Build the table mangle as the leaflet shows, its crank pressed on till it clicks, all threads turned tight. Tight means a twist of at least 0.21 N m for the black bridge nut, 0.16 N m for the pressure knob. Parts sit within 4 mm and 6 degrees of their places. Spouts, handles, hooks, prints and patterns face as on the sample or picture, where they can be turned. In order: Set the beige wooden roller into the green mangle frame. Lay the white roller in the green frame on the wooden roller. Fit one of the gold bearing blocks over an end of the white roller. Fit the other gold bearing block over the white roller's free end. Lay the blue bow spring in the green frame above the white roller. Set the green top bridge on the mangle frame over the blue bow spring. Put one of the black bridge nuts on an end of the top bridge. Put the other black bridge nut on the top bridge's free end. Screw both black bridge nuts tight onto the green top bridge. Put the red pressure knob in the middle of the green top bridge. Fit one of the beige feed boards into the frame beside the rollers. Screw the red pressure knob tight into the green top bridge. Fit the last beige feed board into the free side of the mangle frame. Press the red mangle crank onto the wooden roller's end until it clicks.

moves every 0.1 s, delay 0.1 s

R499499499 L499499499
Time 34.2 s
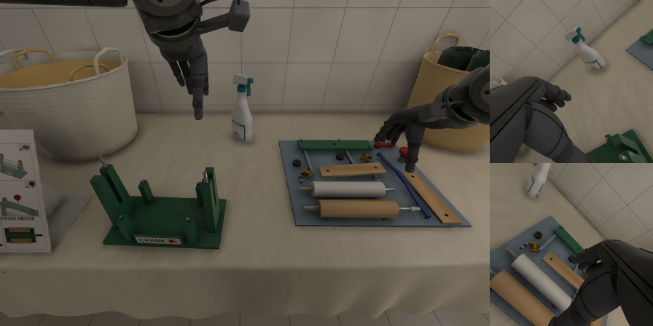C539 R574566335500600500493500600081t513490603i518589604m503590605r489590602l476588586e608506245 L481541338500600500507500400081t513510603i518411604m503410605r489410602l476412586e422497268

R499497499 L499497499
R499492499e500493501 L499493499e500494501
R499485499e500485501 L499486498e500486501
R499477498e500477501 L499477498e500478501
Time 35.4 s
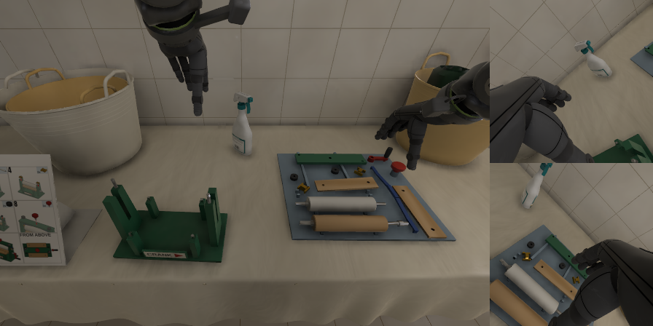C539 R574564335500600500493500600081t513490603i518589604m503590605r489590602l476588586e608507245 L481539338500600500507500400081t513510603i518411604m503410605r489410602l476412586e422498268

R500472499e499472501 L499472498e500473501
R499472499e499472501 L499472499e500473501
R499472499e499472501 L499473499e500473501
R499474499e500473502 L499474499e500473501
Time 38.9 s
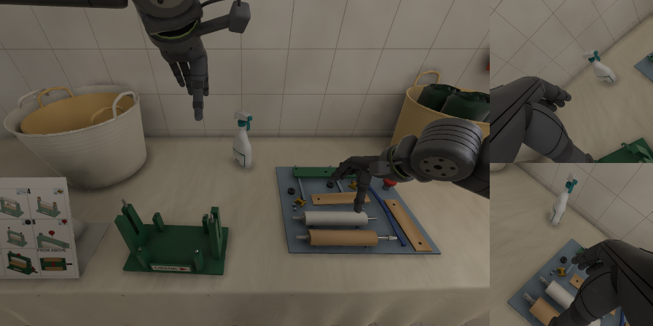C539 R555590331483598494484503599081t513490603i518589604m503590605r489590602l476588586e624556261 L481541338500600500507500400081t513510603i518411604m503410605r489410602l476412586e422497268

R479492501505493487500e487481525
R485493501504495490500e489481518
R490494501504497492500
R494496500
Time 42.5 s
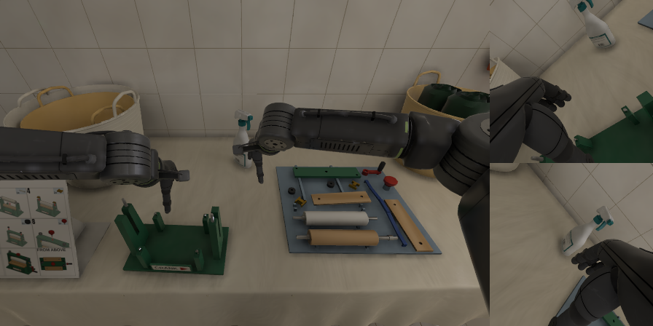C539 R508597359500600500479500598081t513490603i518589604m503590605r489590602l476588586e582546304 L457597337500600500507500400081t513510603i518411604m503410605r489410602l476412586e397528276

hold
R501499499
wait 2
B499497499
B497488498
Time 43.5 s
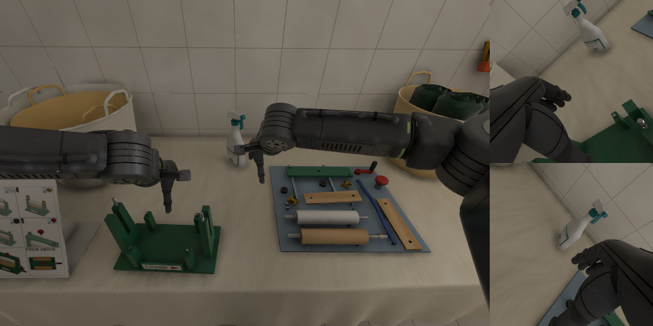C539 R509597359501600500479500598081t513490603i518589604m503590605r489590602l476588586e585547304 L458597336501600500507500400081t513510603i518411604m503410605r489410602l476412586e399528276

B487440489
B486439489
B487440489
B488444490
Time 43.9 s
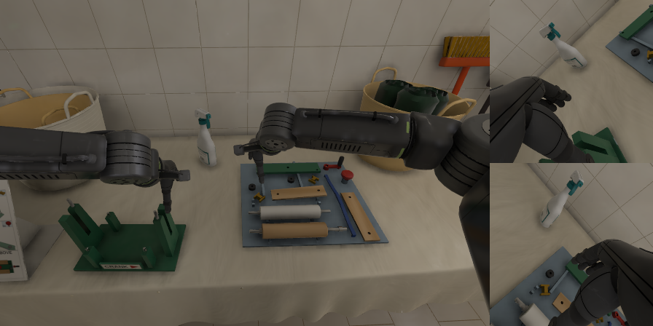C539 R508597359500600500479500598081t513490603i518589604m503590605r489590602l476588586e582546304 L457597337500600500507500400081t513510603i518411604m503410605r489410602l476412586e396528276

B489452491
B492462493
B495473495
B497486497
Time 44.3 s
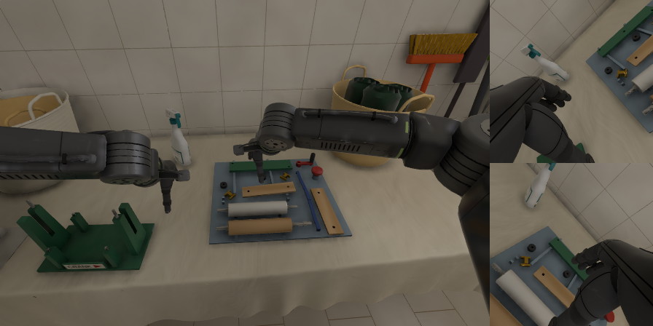C539 R508597359500600500479500598081t513490603i518589604m503590605r489590602l476588586e580547304 L457596337499600500507500400081t513510603i518411604m503410605r489410602l476412586e395528276

hold
hold
hold
hold
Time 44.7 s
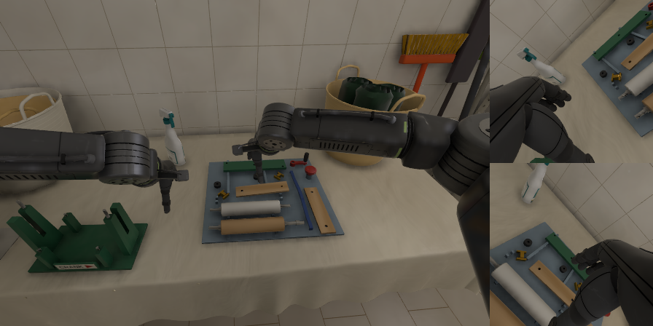C539 R508597359500600500479500598081t513490603i518589604m503590605r489590602l476588586e582547304 L457597337500600500507500400081t513510603i518411604m503410605r489410602l476412586e396528276

hold
R502511504500501500500t500503501i500497501m500497500r500497500l500498501 Lt500497501i500503501m500503500r500503500l500502501
R500525509500503500500t500509501i500491501m500491500r500491500l500494503 Lt500492501i500509501m500509500r500509500l500506503
R498540515500505500500t500512501i500488501m500488500r500488500l500492504 Lt500488501i500512501m500512500r500512500l500508504
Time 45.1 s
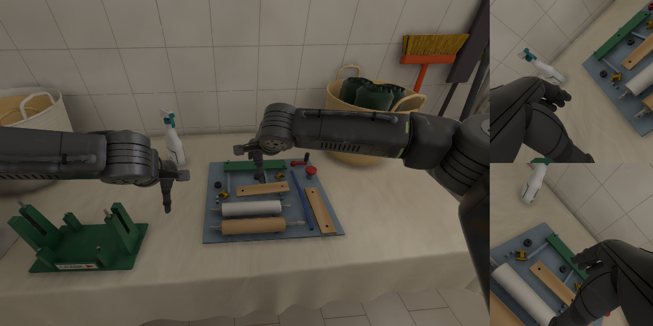C539 R508597360500600500479500598081t513490603i518588604m503589605r489589602l476587586e582547304 L457597337500600500507500400081t513510603i518412604m503411605r489411602l476413586e396528276

R499549519500506500500t500506501i500497500m500498500r500493500l500495503 Lt500494501i500503500m500502500r500507500l500505503
R499554521500506500500t500518501i500491501m500495500r500495500l501495502e482528508 Lt500482501i500509501m500505500r500505500l501505502
R500556521501506500500t500502500i500498500l501498501e478529508 Lt500498500i500502500l501502501
R500557520501506501500t500512500i500494500l500499501e477531507 Lt500491500i500505500m500504500l500501501
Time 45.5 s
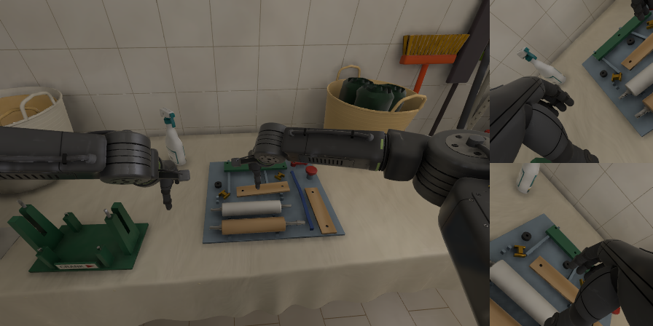C539 R508612366500600499485501599064t513503605i518578606m503581605r490578602l477579590e578555307 L457597337500600500507500400064t513497605i518422606m503419605r490422602l477421590e397528276

R500558518501506501500t500494499i500503499e477533505 Lt501476496i500513499m500508499
R500558515t500504500i500498500m500497500 Lt500501500i500499500m500502500
R500558511501503500500t500493499i500502500m500499500 Lt500511499i500495499m500499500
R500552506501502500500i500501500
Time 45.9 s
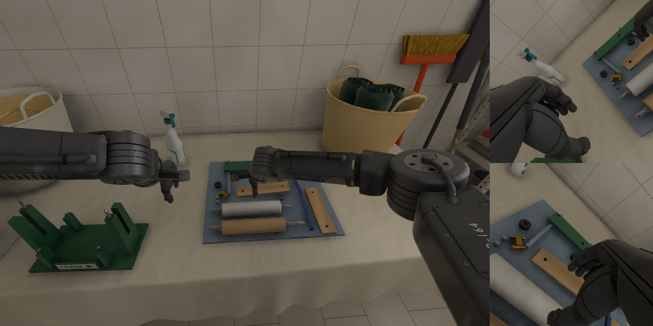C539 R508631372500600499491501600056t513507605i518575606m503576605r490577602l477578591e571565308 L457597337500600500507500400038t513480605i518432606m503427605r490423602l477422591e397528276

R500542503m500501500
R500527500 Li500499500
hold
hold
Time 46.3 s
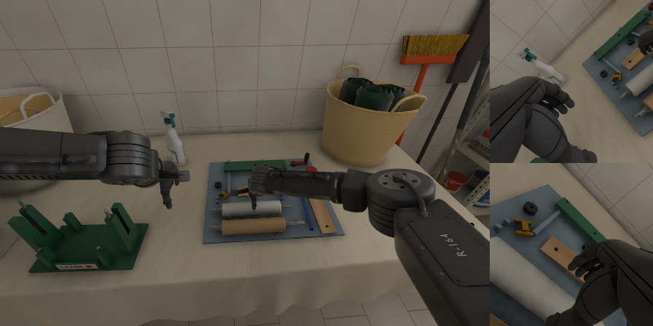C539 R507647374500600500493500600061t512503605i518576606m503576605r490577602l477578591e566574308 L457597337500600500507500400060t513497604i518424605m503424605r490423602l477422591e397528276

hold
hold
R499509500
R498517500
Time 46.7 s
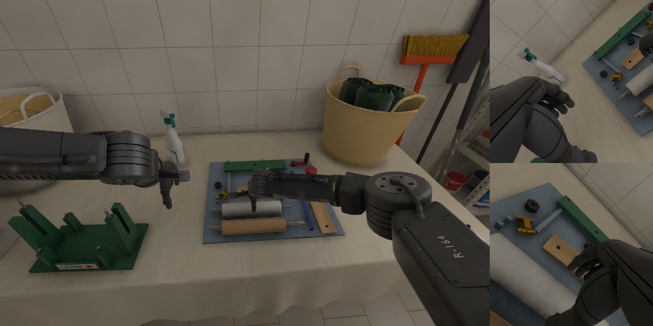C539 R507648374500600500493500600061t512502604i518576606m503576605r490577602l477578591e566575308 L457597337500600500507500400060t513497604i518424605m503424605r490423602l477422591e397528276

R498523499500501500500e487513499
R499523499e487512499
R499520499
R500516499
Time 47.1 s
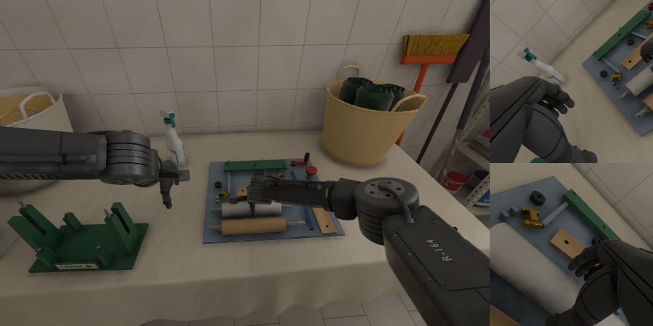C539 R507656374500600500494500600061t512502604i518576606m503576605r490577602l477578591e562579307 L457597337500600500507500400060t513497604i518424605m503424605r490423602l477422591e397528276

R500510499
hold
hold
hold
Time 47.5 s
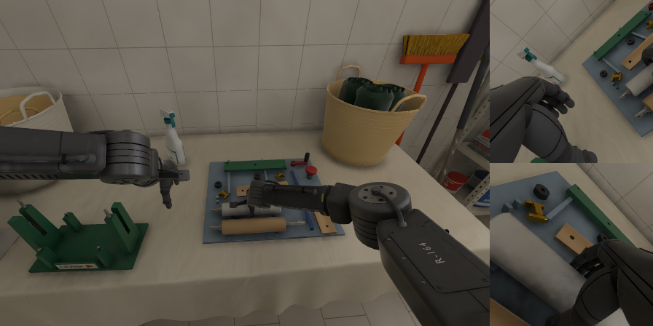C539 R506658375500600500494500600061t512502604i518576606m503576605r490577602l477578591e561581307 L457597337500600500507500400060t513497604i518424605m503424605r490423602l477422591e397528276

hold
Rt500506500i500496500m500494500r500495500l500491501
Rt500511500i500490500m500489500r500489500l500486501
Rt500512500i500490500m500488500r500488500l500486500
Rt500511500i500490500m500488500r500488500l500490500
Rt500498500i500489500m500501500r500498500l500501500
